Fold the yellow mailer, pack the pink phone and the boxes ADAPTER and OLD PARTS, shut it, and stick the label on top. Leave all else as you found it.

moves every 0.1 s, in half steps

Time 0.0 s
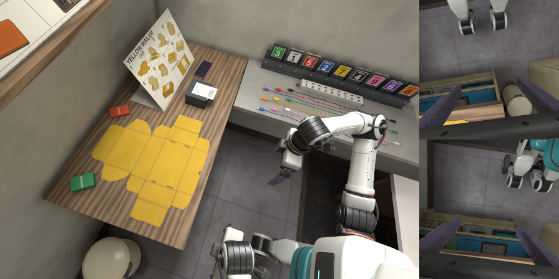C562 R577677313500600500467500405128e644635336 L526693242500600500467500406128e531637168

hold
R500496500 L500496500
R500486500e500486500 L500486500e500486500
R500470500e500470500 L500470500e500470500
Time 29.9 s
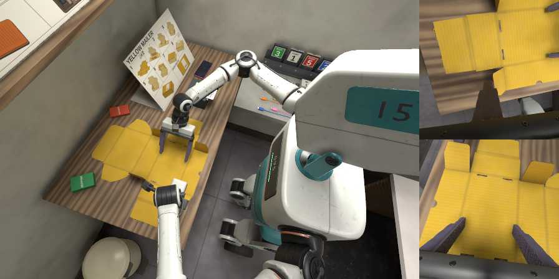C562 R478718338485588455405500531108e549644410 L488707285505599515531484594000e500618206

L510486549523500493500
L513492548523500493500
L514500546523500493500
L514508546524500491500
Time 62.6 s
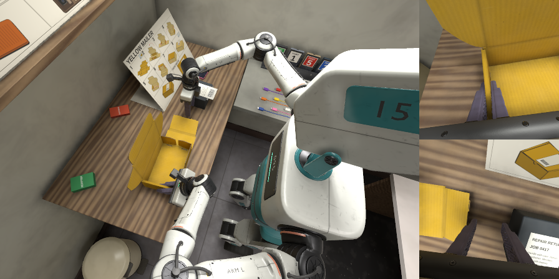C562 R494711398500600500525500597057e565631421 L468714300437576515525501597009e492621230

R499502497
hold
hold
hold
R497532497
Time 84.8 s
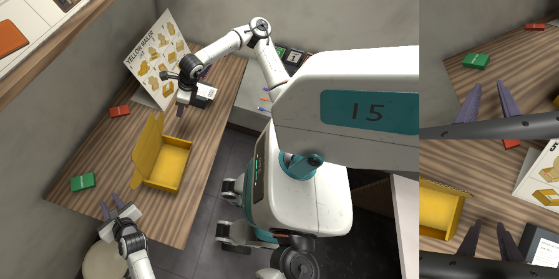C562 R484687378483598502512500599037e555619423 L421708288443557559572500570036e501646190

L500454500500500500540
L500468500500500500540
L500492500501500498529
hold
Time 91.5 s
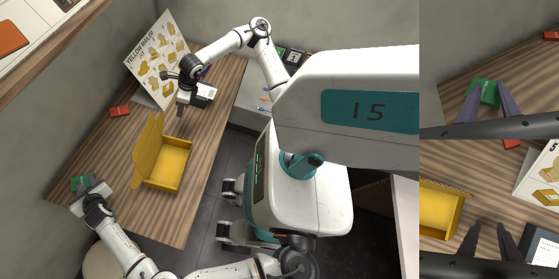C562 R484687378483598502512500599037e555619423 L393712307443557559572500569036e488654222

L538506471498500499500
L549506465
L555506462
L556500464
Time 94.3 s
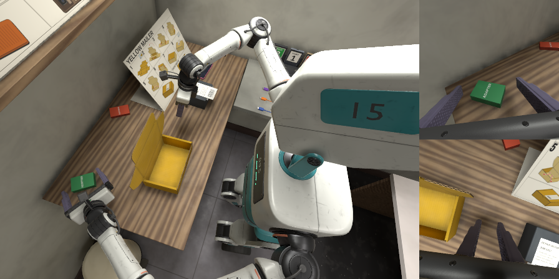C562 R484687378483598502512500599037e554619423 L393704304439548563572500569124e489651215

L473504516
hold
hold
hold
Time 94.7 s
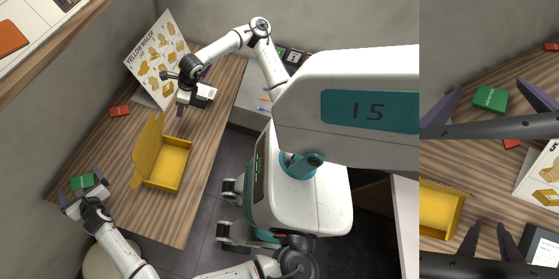C562 R484687378483598502512500599037e554619423 L390705306439547563572500570124e489655219

L500522500
L500544500
L502556501
L500548500
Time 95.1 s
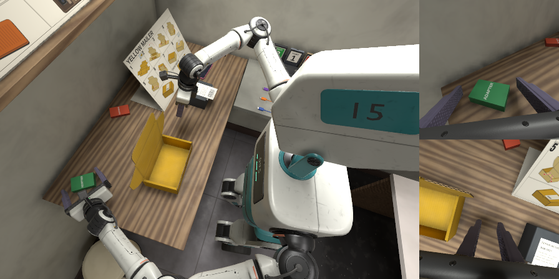C562 R484687378483598502512500599037e555619423 L390713306439547563572500570124e490661221

L500530500
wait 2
L500500500500500500495
hold
L500500500500500500495
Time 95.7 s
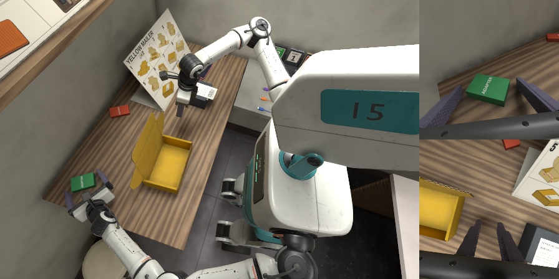C562 R484687378483598502512500599037e555619423 L390716306438547563572500570124e490664222

hold
hold
L500500500500500500495
hold
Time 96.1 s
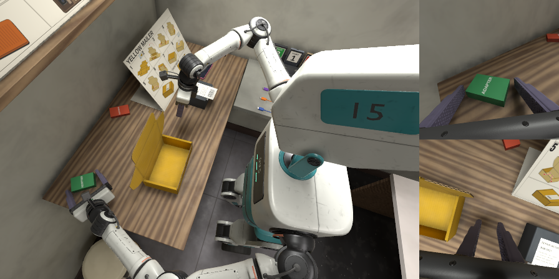C562 R484687378483598502512500599037e555619423 L390716306438547563572500570114e490664222

L500500500500500500495
hold
L500500500500500500495
hold
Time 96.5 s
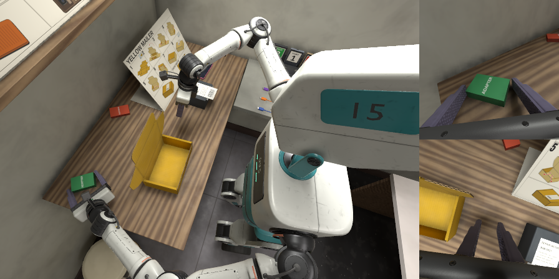C562 R484687378483598502512500599037e555619423 L390716306438547563572500570104e490664222

L500500500500500500495
hold
L500500500500500500495
hold
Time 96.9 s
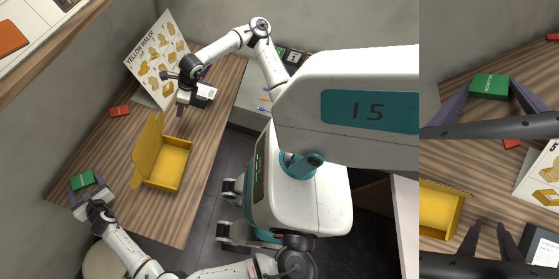C562 R484687378483598502512500599037e554619423 L390716306438547563572500570094e490664222

L500500500500500500495
hold
L500500500500500500495
hold
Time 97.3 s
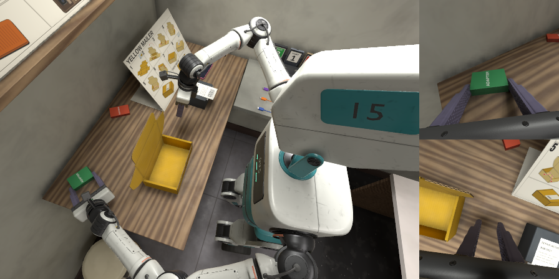C562 R484687378483598502512500599037e554619423 L390716306438547563572500570085e490664222

L500500500500500500495
hold
L500500500500500500495
L501500498500500500504
L514498489
L529496480
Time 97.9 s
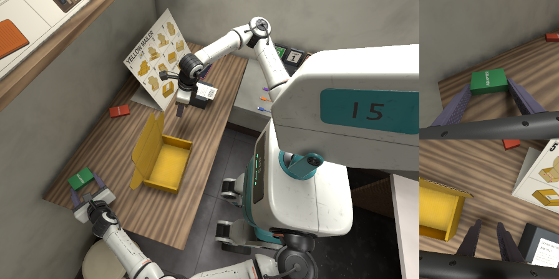C562 R484687378483598502512500599037e555619423 L392716305438547563572500570083e490663220

L532496478
L532496479
L534500483
L536502488501502498500e513504462
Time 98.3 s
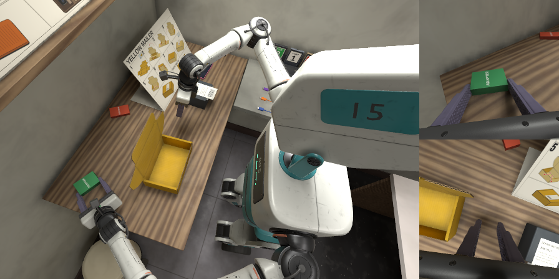C562 R484687378483598502512500599037e555619423 L399716300439547564572500569083e490652212

L541502477e538560436
L549500456500498500500
L560498451
L567498456
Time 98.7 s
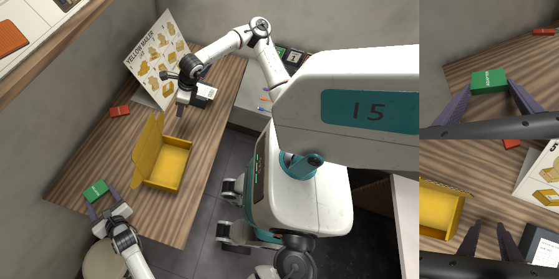C562 R484687378483598502512500599037e555619423 L411716292439547563572500570083e500664198

L557502463
L541502473
L525502485499500502533
L511502494
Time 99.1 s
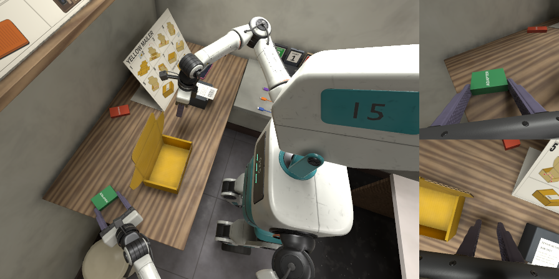C562 R484687378483598502512500599037e555619423 L419716286438547563572501570083e508667188

hold
hold
hold
hold
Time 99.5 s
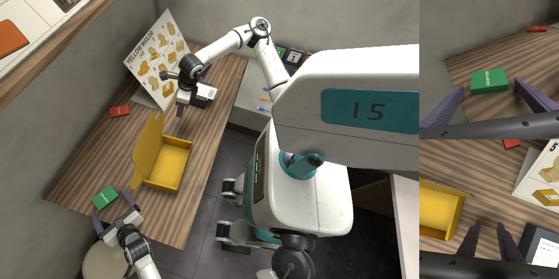C562 R484687378483598502512500599037e554619423 L419716286438547563572501570116e508667188

L500492500501500498508
L500476500
L500458500
L501446503e495468491
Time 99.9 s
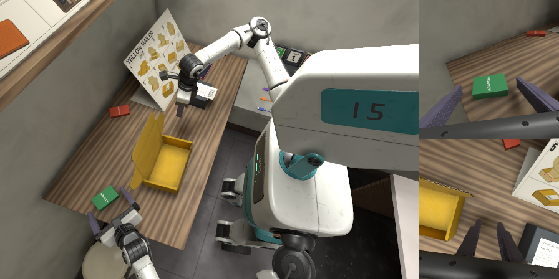C562 R484687378483598502512500599037e554619423 L419710286438547563572500570124e508665187

L499452502e494470493
L500478500
hold
hold
L500500500
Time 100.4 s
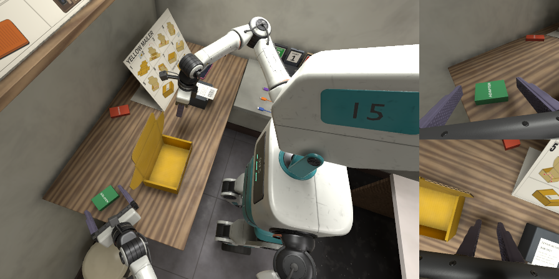C562 R484687378483598502512500599037e554619423 L419705286439547563572500570124e507661186

R504500515501494498500
R512502541503484495500
R521504569502474490540
R528504597503464488540
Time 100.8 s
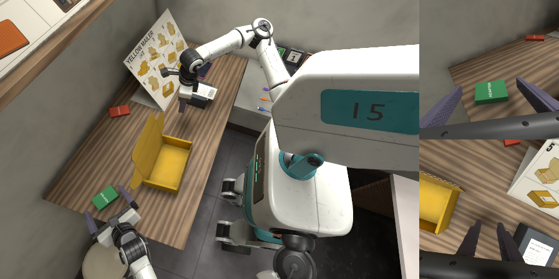C562 R486687387487599502501498600037e559621426 L419705286439547563572500570124e507661186

R532502612506456487540
R535502615506454487540e543520516
R533502614506454487540e539514511
R532504616508452488540
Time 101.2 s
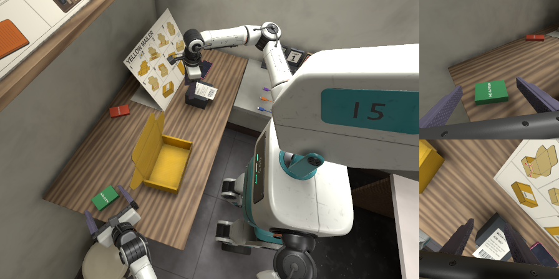C562 R493688411495600502468497595078e569627430 L419705286439547563572500570124e507661186

R532510616508452488500
R532514616508454488500
R532520616510456489500
R530526615510456489500
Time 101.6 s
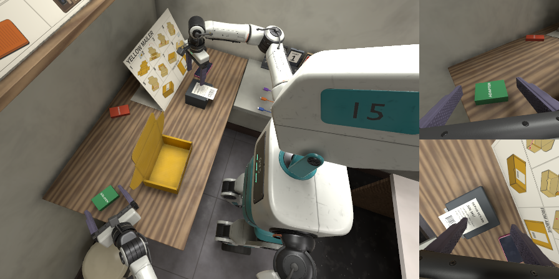C562 R501691437502600506437497578099e574631431 L419705286439547563572500570124e507661186

R528532615510456489500
R527538612509458491500e502504501
R526544611509460491500
R525550608510462492500
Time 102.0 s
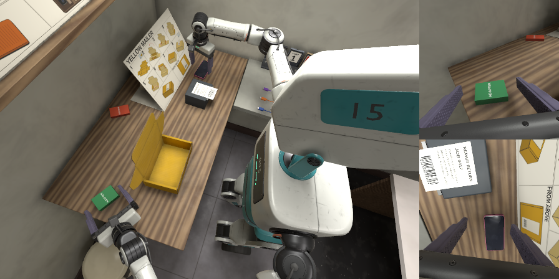C562 R507699462507599513416499554099e574633431 L419705286439547563572500570124e507661186

R522548594510468493500
R516538569509476495500
R507522541505486498500
R501508518503494499500
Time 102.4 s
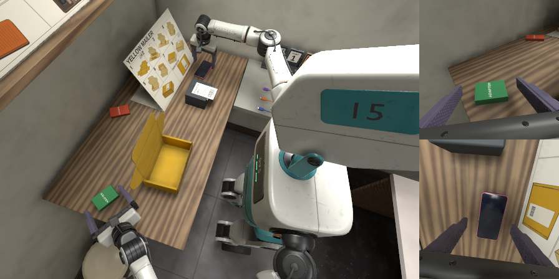C562 R511708477508598519407500538099e573635431 L419705286439547563572500570124e507661186

R498502504
hold
hold
R498518499500504500500 L496502498493502492494
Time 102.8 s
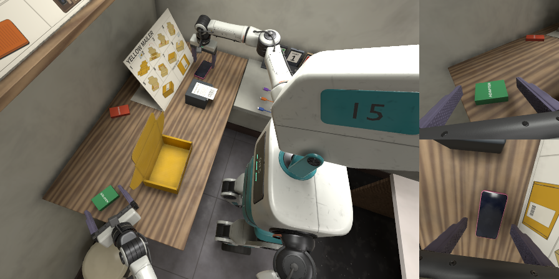C562 R511708478508598519407500537099e572635431 L419705286439547563572500570124e507661186

R498538499500506500500 L491502496484502482500
R498546499 L487500499476502471500
R501542498500502500471 L489502504470502464500
R500528500 L491502509467502463500
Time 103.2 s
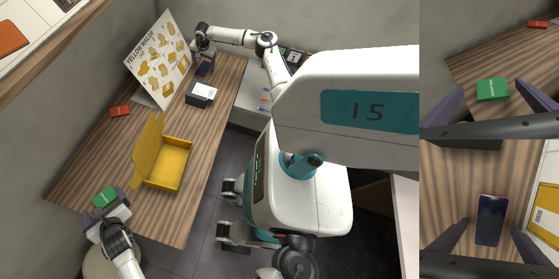C562 R511717478509598519408501540099e571637431 L416706286451568555572497569118e499651194

R498516499 L492502512464500463500
R498506499 L495500511461500466500
L498498510459498470500
L501496507467498476500
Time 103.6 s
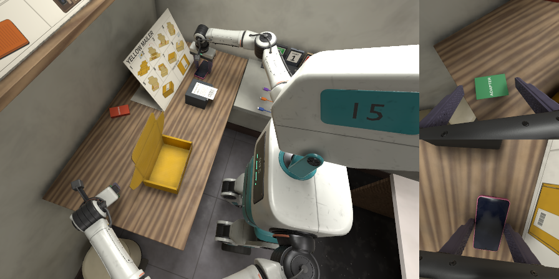C562 R511719477509598519408501540070e570637431 L415706289472590532572498569118e489643215

L504496506478498485500
L502500501487498494500
hold
L498500499
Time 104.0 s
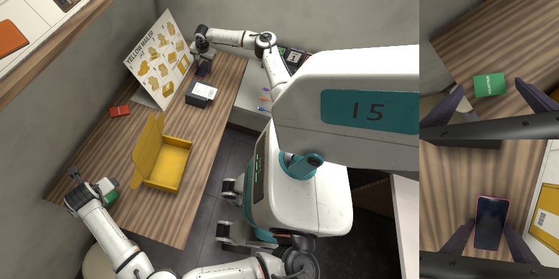C562 R511719478509598519408501540070e570637431 L416705290478595522571500570118e487640225

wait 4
R502500501
hold
hold
hold
R500500500500500500495
hold
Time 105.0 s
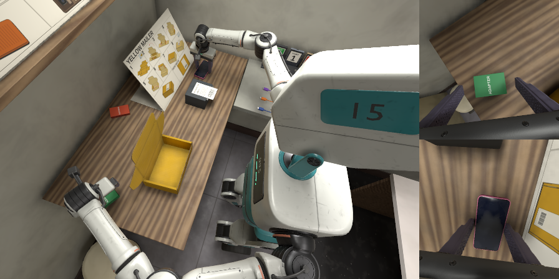C562 R511719478509598519408501540070e570637431 L416705290478595522571500570118e487640225

R500500500500500500495
R500500500500500500495
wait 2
R501484498499500502500
R500456496
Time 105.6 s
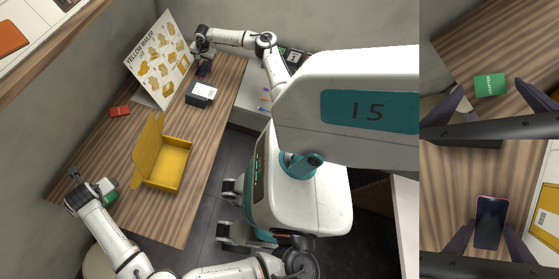C562 R511718478508598519408500540065e571637431 L416705290478595522571500570118e487640225

R497428474496498505500
R490412440491498505500
R488416411489496504500
R486434392491496505500
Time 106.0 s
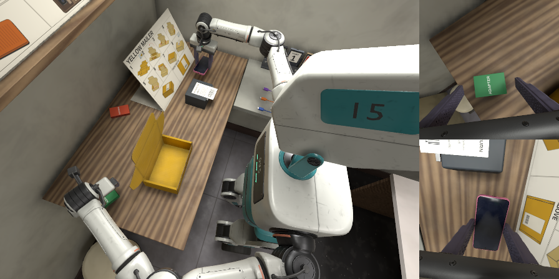C562 R509701466504599514408499538065e577635432 L416705290478595522571500570118e487640225

R485452381492496503500
R484464373493496501500
R485472372495496502500
R483478371497494503500
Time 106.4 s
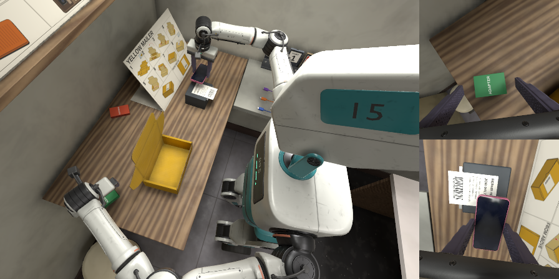C562 R506692439501599511407497536065e580635432 L416705290478595522571500570118e487640225

R483484371497494501500e473480496
R482490368496496500500e463472494
R479492369496496500500e451472491
R479496369498494499500e442468487
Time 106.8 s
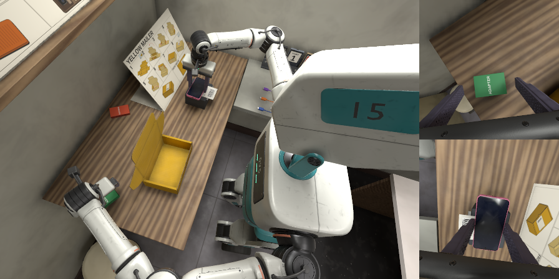C562 R502689412500600510405497532065e572630431 L416705290478595522571500570118e487640225

R479500369500494500500
R476502370500496500500
R474504371501496498500
R474506371501494498500e403462448
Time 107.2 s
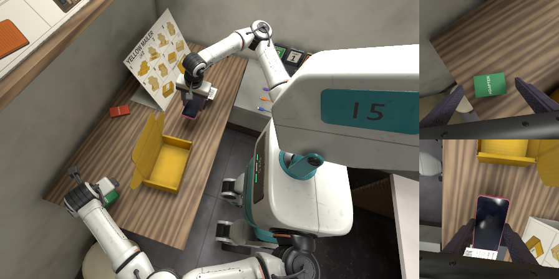C562 R497689384500599511404497529065e555622424 L416705290478595522571500570118e487640225

R471508372501494498500e400464436
R468508375503496499500e398472424
R463512375503498497500e398480411
R461512376503498497500e404486398
